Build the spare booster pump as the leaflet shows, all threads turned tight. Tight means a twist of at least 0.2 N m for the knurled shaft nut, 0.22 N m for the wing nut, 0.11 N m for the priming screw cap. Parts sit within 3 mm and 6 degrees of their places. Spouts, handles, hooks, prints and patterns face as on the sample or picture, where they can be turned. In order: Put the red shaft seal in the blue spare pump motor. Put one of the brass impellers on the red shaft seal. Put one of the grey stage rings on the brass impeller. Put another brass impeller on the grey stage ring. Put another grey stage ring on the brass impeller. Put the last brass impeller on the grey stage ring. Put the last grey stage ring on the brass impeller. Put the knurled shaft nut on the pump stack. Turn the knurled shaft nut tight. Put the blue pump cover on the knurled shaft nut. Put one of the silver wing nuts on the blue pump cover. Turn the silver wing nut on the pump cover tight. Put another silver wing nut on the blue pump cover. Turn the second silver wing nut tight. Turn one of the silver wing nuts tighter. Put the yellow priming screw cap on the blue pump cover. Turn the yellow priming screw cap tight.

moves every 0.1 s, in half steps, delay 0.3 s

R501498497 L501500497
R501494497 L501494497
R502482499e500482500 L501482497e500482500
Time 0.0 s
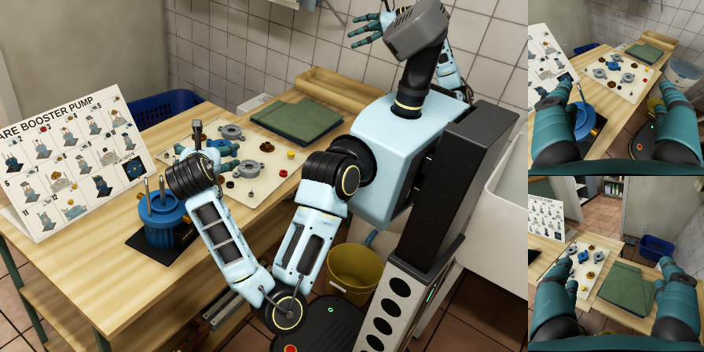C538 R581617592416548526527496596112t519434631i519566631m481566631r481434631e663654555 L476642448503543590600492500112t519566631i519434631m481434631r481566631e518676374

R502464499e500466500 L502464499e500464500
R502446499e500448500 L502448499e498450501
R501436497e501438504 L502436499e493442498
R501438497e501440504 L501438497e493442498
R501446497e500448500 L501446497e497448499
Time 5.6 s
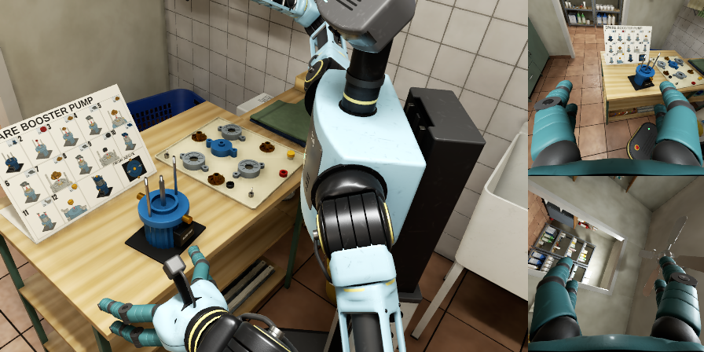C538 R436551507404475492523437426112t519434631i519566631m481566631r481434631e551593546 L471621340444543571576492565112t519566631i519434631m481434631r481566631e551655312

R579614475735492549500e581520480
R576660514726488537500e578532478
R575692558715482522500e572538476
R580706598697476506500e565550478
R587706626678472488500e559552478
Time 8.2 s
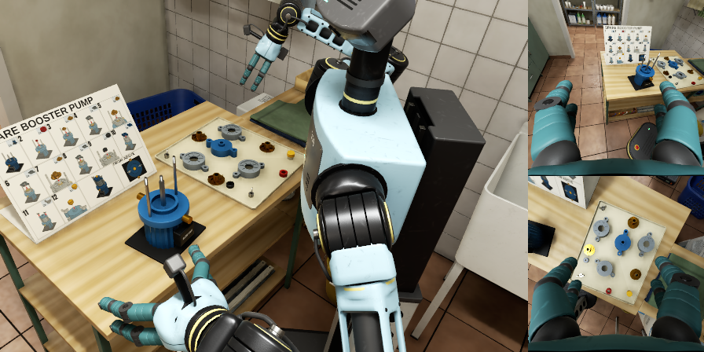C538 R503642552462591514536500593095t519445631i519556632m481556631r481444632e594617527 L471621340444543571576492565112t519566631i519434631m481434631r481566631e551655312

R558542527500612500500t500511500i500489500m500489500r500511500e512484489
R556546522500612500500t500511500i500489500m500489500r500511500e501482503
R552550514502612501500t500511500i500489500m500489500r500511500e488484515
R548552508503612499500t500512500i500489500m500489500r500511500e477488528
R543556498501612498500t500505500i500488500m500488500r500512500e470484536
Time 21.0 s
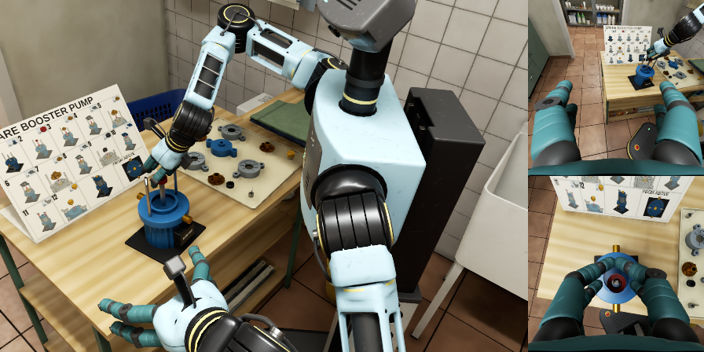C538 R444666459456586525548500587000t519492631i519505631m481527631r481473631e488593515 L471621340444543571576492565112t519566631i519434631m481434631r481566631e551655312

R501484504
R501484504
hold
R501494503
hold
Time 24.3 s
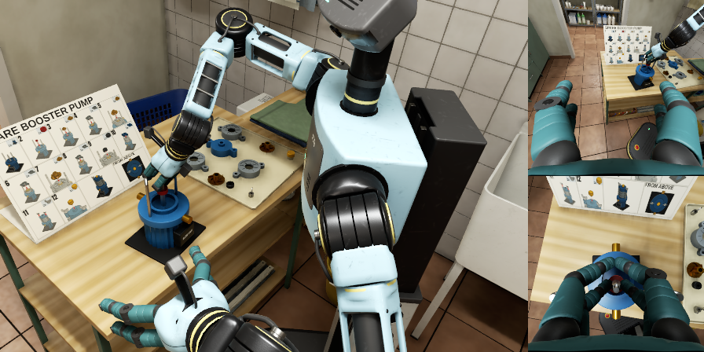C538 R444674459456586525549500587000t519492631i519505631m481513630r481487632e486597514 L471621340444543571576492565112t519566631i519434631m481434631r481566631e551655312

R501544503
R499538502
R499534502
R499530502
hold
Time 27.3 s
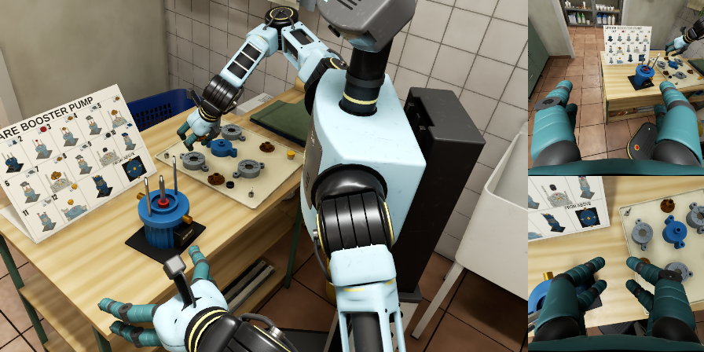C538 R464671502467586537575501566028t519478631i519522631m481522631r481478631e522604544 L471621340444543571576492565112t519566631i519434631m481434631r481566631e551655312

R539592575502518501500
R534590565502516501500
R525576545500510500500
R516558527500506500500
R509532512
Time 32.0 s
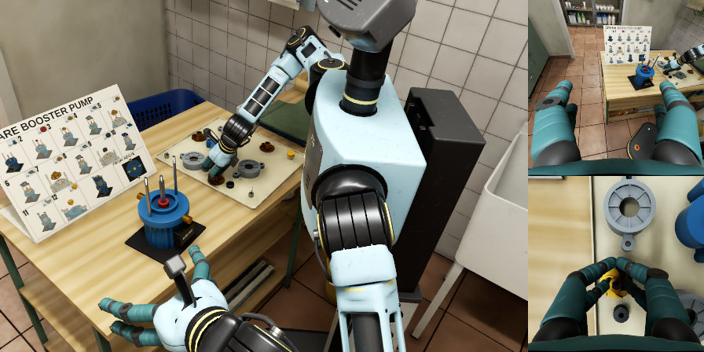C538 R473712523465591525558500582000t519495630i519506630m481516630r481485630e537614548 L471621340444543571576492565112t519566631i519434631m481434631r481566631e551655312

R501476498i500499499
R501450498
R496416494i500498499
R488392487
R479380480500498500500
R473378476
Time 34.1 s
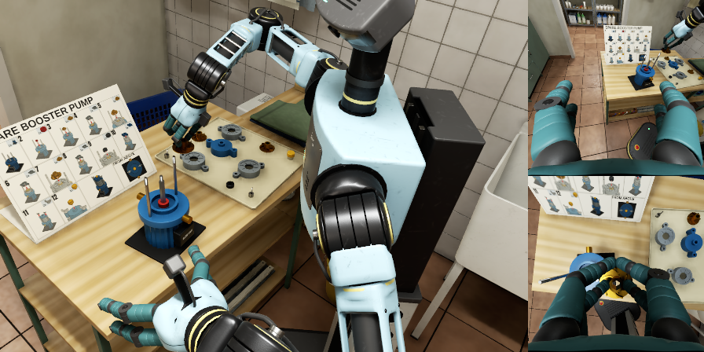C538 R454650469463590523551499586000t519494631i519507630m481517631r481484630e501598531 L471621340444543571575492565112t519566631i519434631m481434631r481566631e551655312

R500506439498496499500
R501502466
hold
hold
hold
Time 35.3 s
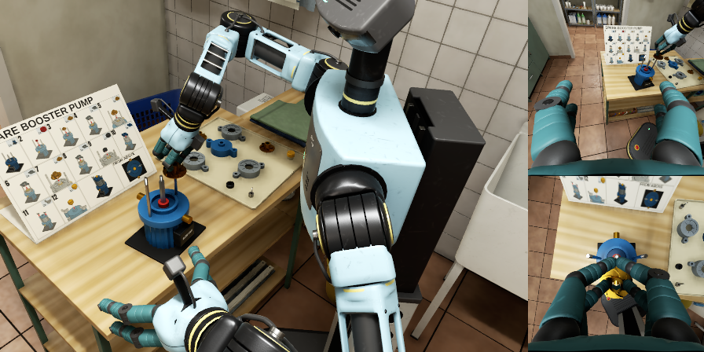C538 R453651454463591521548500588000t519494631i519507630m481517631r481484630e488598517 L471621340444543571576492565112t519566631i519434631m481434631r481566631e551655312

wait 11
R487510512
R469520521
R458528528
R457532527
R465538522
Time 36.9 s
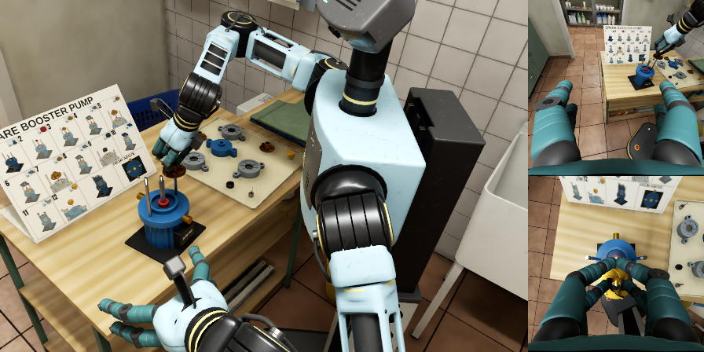C538 R451653455463591521548500588000t519494631i519507630m481517631r481484630e489598518 L471621340444543571576492565112t519566631i519434631m481434631r481566631e551655312

R478540515
R490538509
R499530504
R502524501
R502520501
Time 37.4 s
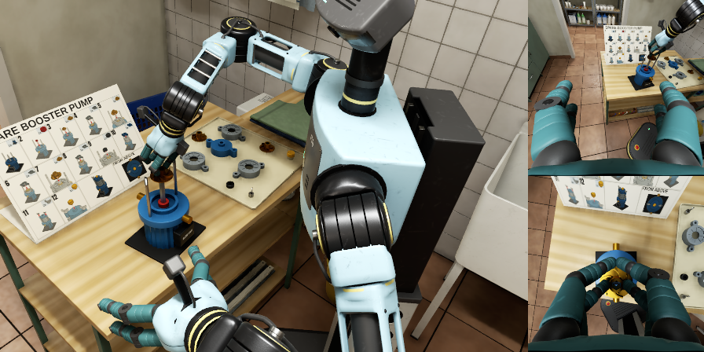C538 R443661459463591521548500588000t519494631i519507630m481517631r481484630e489603520 L471621340444543571576492565112t519566631i519434631m481434631r481566631e551655312

hold
hold
R504500501
hold
hold
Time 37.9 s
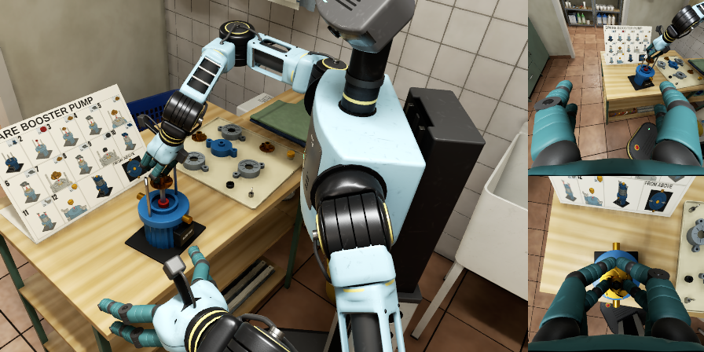C538 R443665459463591521548500588000t519494631i519507630m481517631r481484630e489604520 L471621340444543571576492565112t519566631i519434631m481434631r481566631e551655312

hold
hold
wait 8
R501518503
R501538503e497510497
R501554503
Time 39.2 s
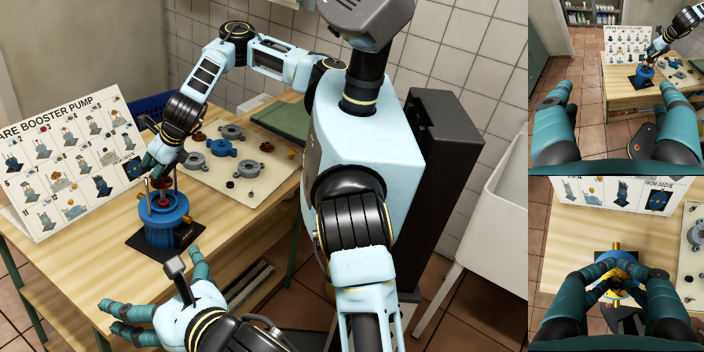C538 R443665459463591521548500588000t519494631i519507630m481517631r481484630e489605520 L471621340444543571576492565112t519566631i519434631m481434631r481566631e551655312

R503558503
R504552501
R504544501
R502534501
R502522501
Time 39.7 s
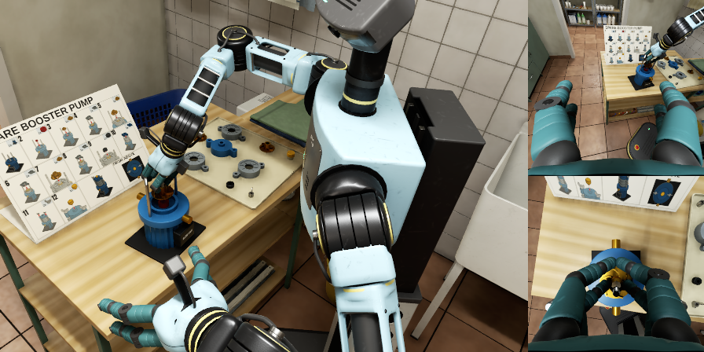C538 R443676460463591521548500588000t519494631i519507630m481517631r481484630e488608519 L471621340444543571576492565112t519566631i519434631m481434631r481566631e551655312

R502512501
hold
hold
hold
hold
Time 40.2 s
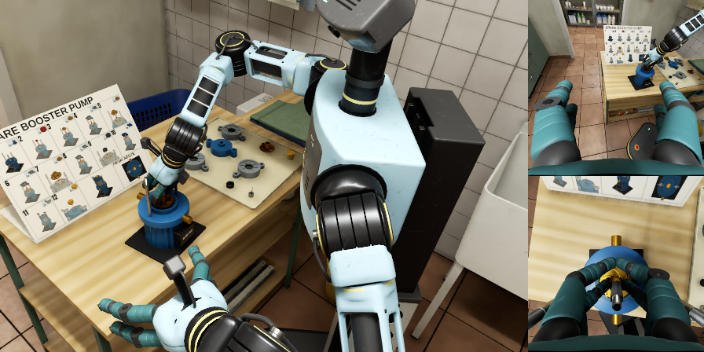C538 R443681459463591521548500588000t519494631i519507630m481517631r481484630e487611518 L471621340444543571576492565112t519566631i519434631m481434631r481566631e551655312

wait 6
Rt500501499m500510500r500490500
Rm500509499r500491499
hold
Rm500510499r500490499
Rm500512500r500488500
Rm500513501r500487501
Rm500503502r500498502
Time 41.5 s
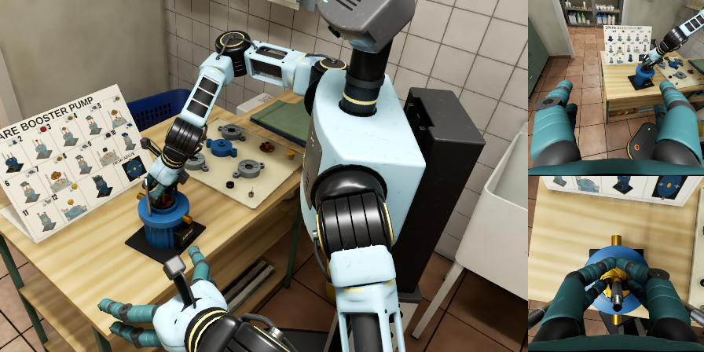C538 R443681459463591521548500588000t519493630i519507630m481524629r481477629e487611518 L471621340444543571576492565112t519566631i519434631m481434631r481566631e551655312

Rm500496501r500504501
Rm500493501r500507501
Rm500494500
hold
hold
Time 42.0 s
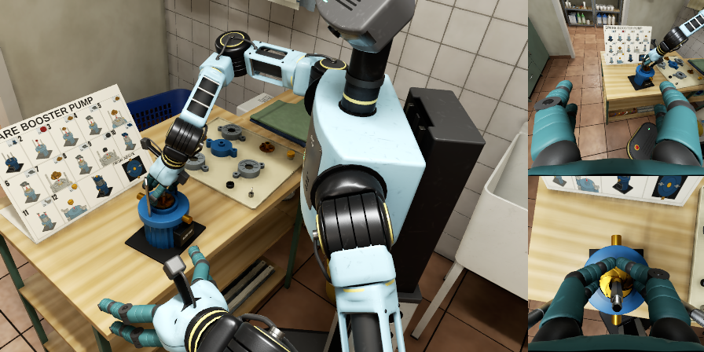C538 R443681459463591521548500588000t519493630i519507630m481532631r481469631e487611518 L471621340444543571576492565112t519566631i519434631m481434631r481566631e551655312

R504468501t500489501i500513501m500493500r500506500
R504434501t500476501i500526501m500505500r500494500
R502398501t500468501i500536501m500519500r500481500
R503378503501498498500t500472500i500529500m500520500r500480500
R506372513501496498500t500482499
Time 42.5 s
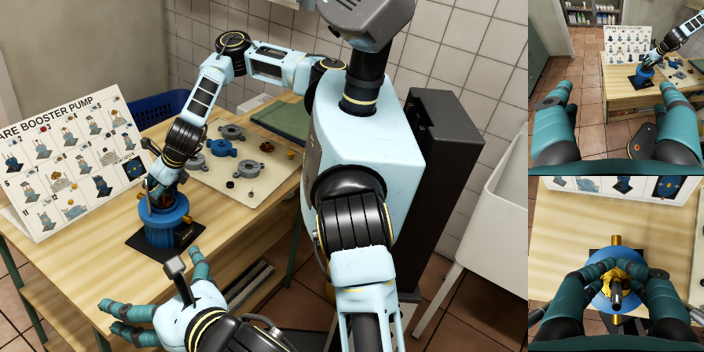C538 R443678459463591520548500588009t519487631i519513631m481525631r481475631e488609519 L471621340444543571576492565112t519566631i519434631m481434631r481566631e551655312

R509378529499492497500t500492499m500510499r500491499e532444530
R521412567496480492500m500511499r500493499e562466564
R534452603496468488500r500497500
R545486624495460485500m500502500
R553508627495456483500r500501500
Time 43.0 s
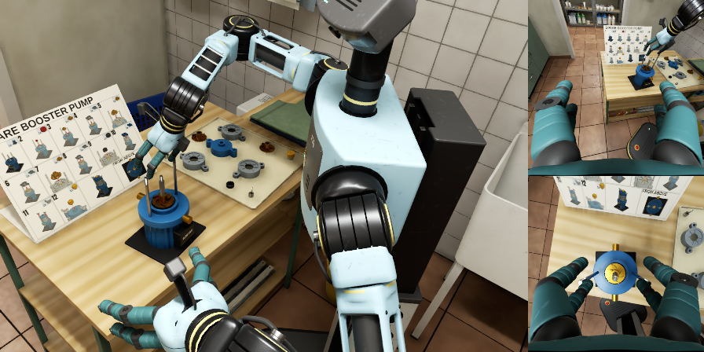C538 R445651463464591518543500590075t519454631i519546631m481545631r481454631e494598525 L471621339444543571576492565112t519566631i519434631m481434631r481566631e551655312

R560526619498456482500m500498500
R567540612500456483500
R572554604500458483500
R576562597500458483500
R578568591502460484500
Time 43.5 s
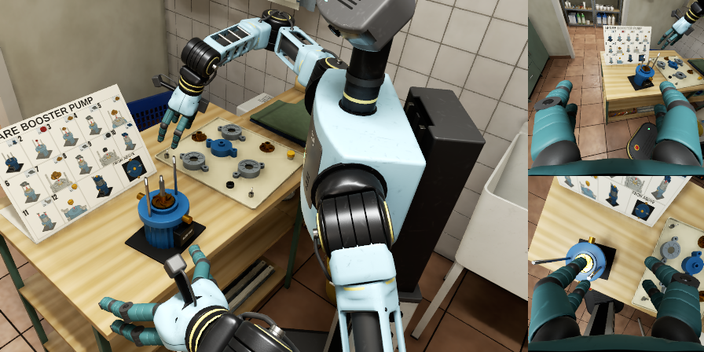C538 R455652487470595505515500599076t519454631i519546631m481547631r481454631e523604545 L471621340444543571576492565112t519566631i519434631m481434631r481566631e551655312

R580572585502460484500
R582576582503462484500
R581578577505462485500e593518488
R582580575505462485500e585514487
R580580573505464485500
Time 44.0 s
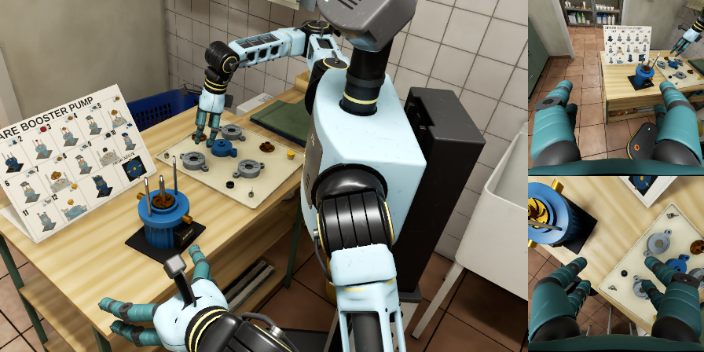C538 R472666508482598497483500599076t519454631i519546631m481546631r481454631e550610548 L471621340444543571576492565112t519566631i519434631m481434631r481566631e551655312

R581582571507464486500
R581582571507464487500
R576584567507466487500
R567584557506470489500
R547574542506478494500
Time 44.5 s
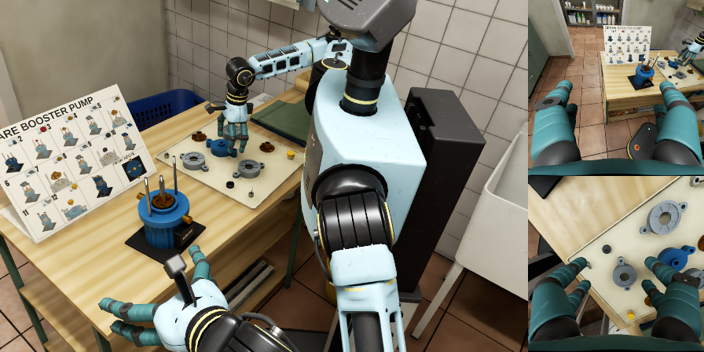C538 R490685524493600497456500590076t519454631i519546631m481546631r481454631e566611545 L471621340444543571576492565112t519566631i519434631m481434631r481566631e551655312

R527560524
R511536510503494499500e491506501
hold
hold
hold
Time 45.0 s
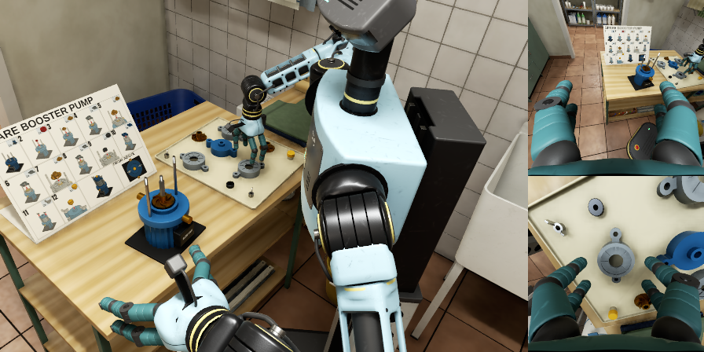C538 R501702535499600500441500580076t519454631i519546631m481546631r481454631e567609544 L471621340444543571576492565112t519566631i519434631m481434631r481566631e551655312

hold
hold
hold
R499500497
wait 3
R503514499
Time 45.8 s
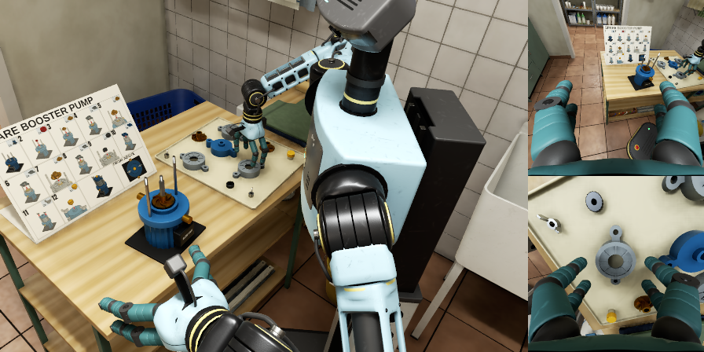C538 R501702535500600500440499580076t519454631i519546631m481546631r481454631e567610545 L471621340444543571576492565112t519566631i519434631m481434631r481566631e551655312

R504532499
R504544499
R504548501500502500500
R504540501
R502532501
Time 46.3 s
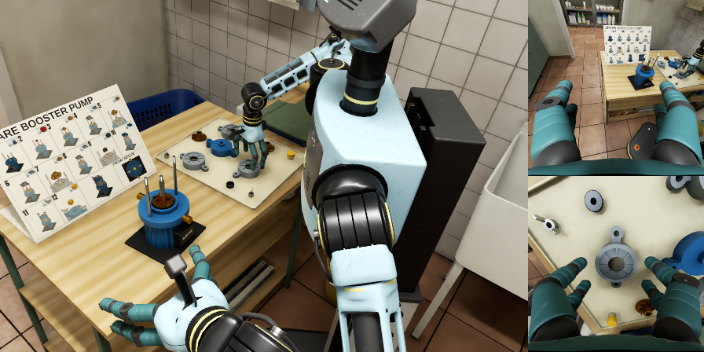C538 R501707535500600500440499580076t519454631i519546631m481546631r481454631e565610545 L471621340444543571576492565112t519566631i519434631m481434631r481566631e551655312

R502524501
R503520499
hold
hold
hold
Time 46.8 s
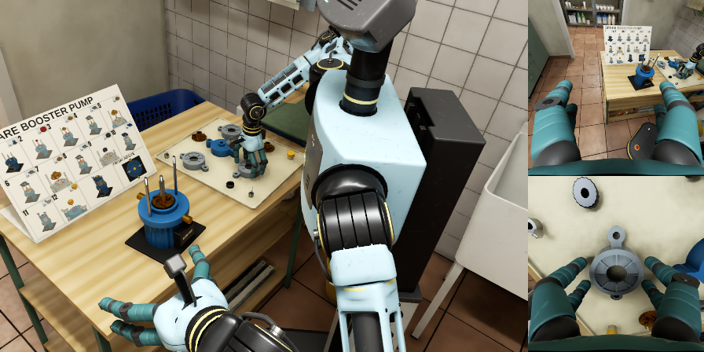C538 R502715535500600500441500581076t519454631i519546631m481546631r481454631e560611547 L471621340444543571576492565112t519566631i519434631m481434631r481566631e551655312

hold
R500500500t500506500i500495500m500494500r500506500
R500502500
Rt500506500m500494500r500506500
Rt500505500i500495500m500494500r500505500
Rt500505500i500495500m500499500r500505500
Rt500500501i500500499r500501500
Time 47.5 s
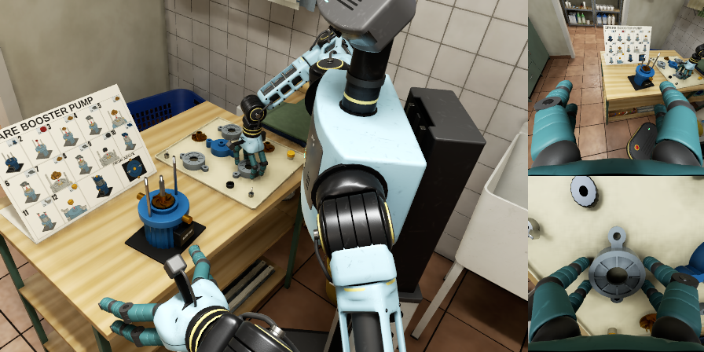C538 R502715535500600500441500581067t519459631i519542631m481542631r481459631e559611547 L471621340444543571576492565112t519566631i519434631m481434631r481566631e551655312

Rt500511499i500483498m500481498r500518498
Rt500523495i500465492m500463492r500535492
Rt500532491i500453484m500451483r500547483
R500496500t500531491
R502476501
R501450498
R494418487500498500500i500453483
R485396476500496500500
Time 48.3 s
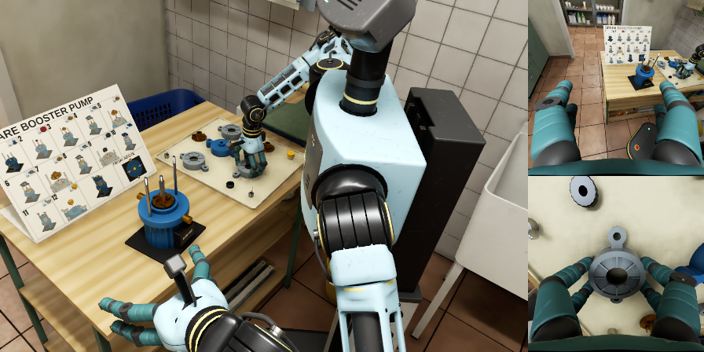C538 R502715535500600500441500581059t519464631i519539631m481539631r481463631e560611547 L471621340444543571576492565112t519566631i519434631m481434631r481566631e551655312

R475386462500492500500
R468386453500492500500e510502495
R462390444500490500500e490508503
R457394440500490500500e471508509
R455398435501488498500e450506514
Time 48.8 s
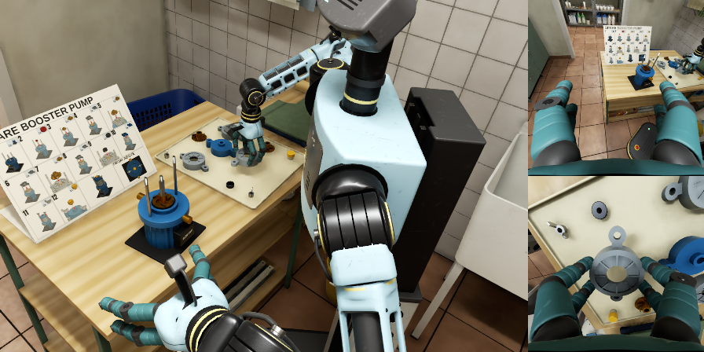C538 R499695530499600500439499579059t520464630i519539631m481539631r481463631e567609545 L471621340444543571576492565112t519566631i519434631m481434631r481566631e551655312

R451402430499488497500e432504519
R446408424498488499500
R443416421500486500500
R439422415500486500500
R436430410500484500500
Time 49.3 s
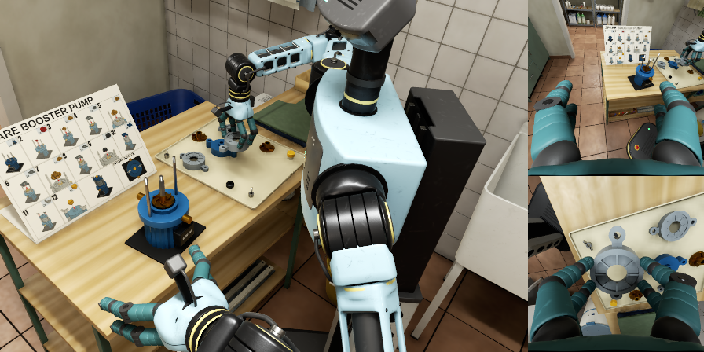C538 R489672516500600501432499574059t520464630i519539631m481539631r481463631e556610547 L471621340444543571576492565112t519566631i519434631m481434631r481566631e551655312

R433440407498484499500
R433448402497484501500
R431458400499484502500
R430468399499482502500e375476452
R430478397499482502500e381478441
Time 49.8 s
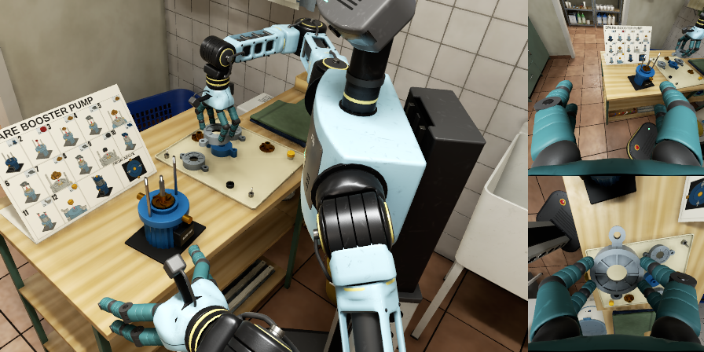C538 R473656495500600501424500565059t520464630i519539631m481539631r481463631e528606546 L471621340444543571575492565112t519566631i519434631m481434631r481566631e551655312

R428486398499482502500e389476431
R433494402499484502500
R438500412499484502500
R452504430497488501500
R466504452497492501500
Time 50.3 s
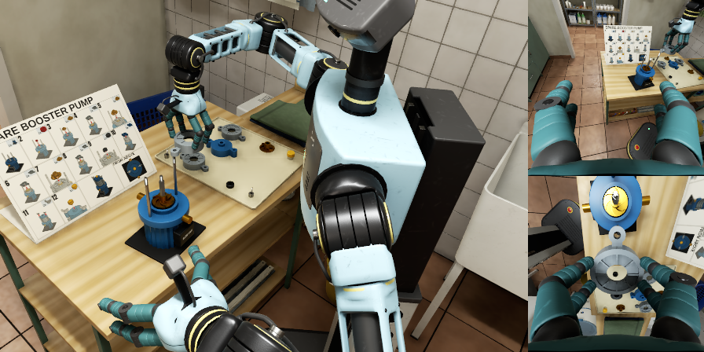C538 R458651474500600501416500555059t520464630i519539631m481539631r481463631e502602533 L471621340444543571575492565112t519566631i519434631m481434631r481566631e551655312

R481502474
R493500491499498502500
hold
hold
Ri501453483m501452482r501545482
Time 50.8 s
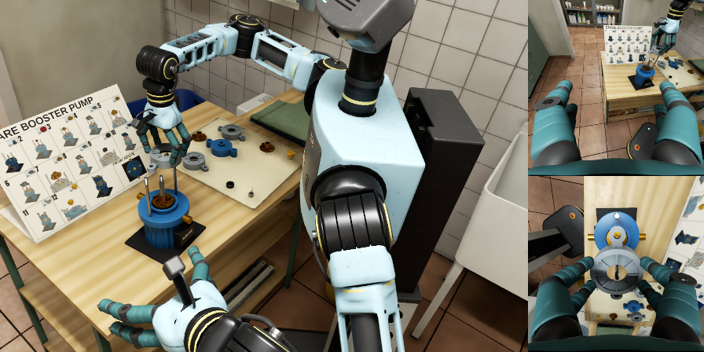C538 R449652462500600500413500549059t520464630i519539631m481539631r481463631e493601524 L471621340444543571576492565112t519566631i519434631m481434631r481566631e551655312

Ri501453483m501452482r501545482
Ri501453483m501452482r501545482
Ri501453484m501453483r501545483
Ri501453484m501453483r501545483
R503498503i501453483m501452482r501545482
R505498504i501453483m501452482r501545482
Ri502453483m501452482r502545482
Ri502453483m502453482r502545482
Ri502453483m502453482r502545482
Ri502453483m502452482r502545482
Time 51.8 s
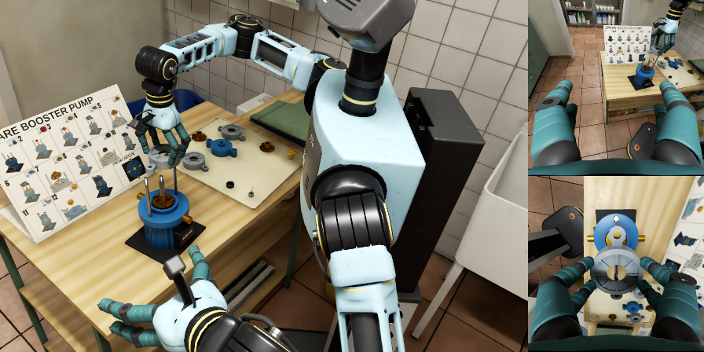C538 R449652462500600500413500549059t520464630i519539631m481539631r481463631e493601524 L471621340444543571576492565112t519566631i519434631m481434631r481566631e551655312

Ri502453483m502452482r502545482
R498502495500498506500i502453483m502452482r502545482
R491508482498494516500i502453483m502453482r502545482
R490514475499492521500i502453483m502453482r502545482
R493518478498492516500i502453483m502452482r502545482
R498518489499496510500i502453484m502453483r502545483
R499522496i502453484m502453483r502545483
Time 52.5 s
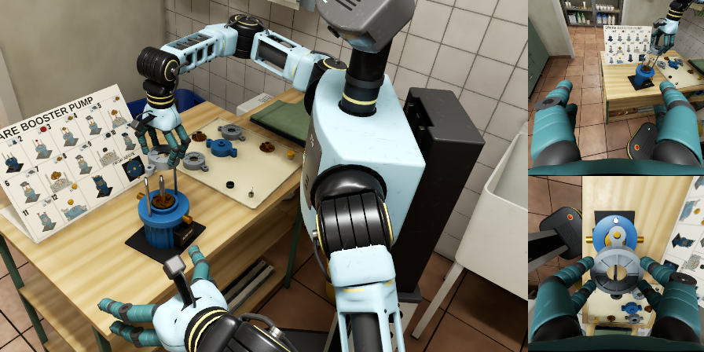C538 R448653460494600500412495547059t520464630i519539631m481539631r481463631e493602524 L471621340444543571576492565112t519566631i519434631m481434631r481566631e551655312

R498524499i502453483m502453483r502544483
hold
hold
hold
R498510499
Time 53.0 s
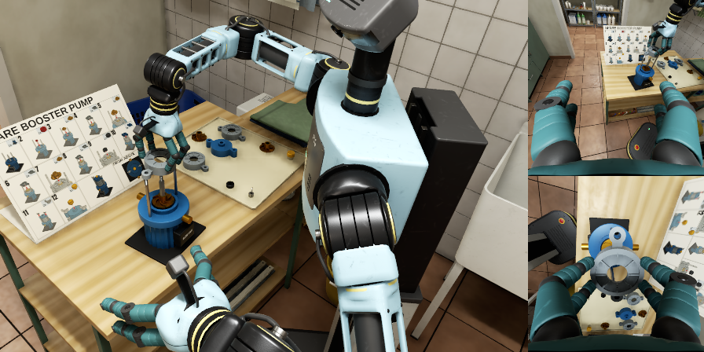C538 R447654458488599501411489545059t520465630i519540631m481540631r481464630e492602524 L472621340444543571576492565112t519566631i519434631m481434631r481566631e551655312

R498498499
R498488499
R498480499
R502482501
hold
hold
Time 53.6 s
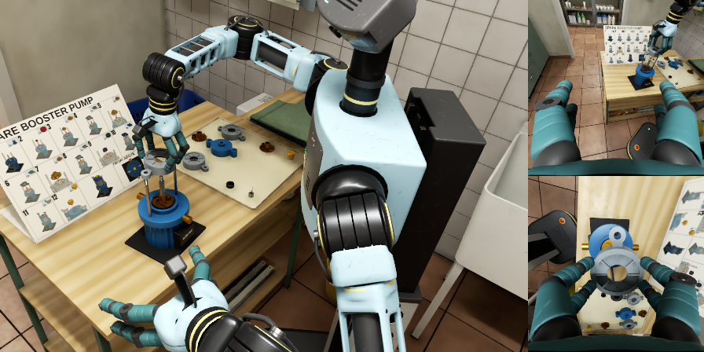C538 R447653458489599500411490545059t520465630i519539631m481540631r481464630e492602523 L471621340444543571576492565112t519566631i519434631m481434631r481566631e551655312

hold
hold
R502510501
R504518499499502497500
R504520499
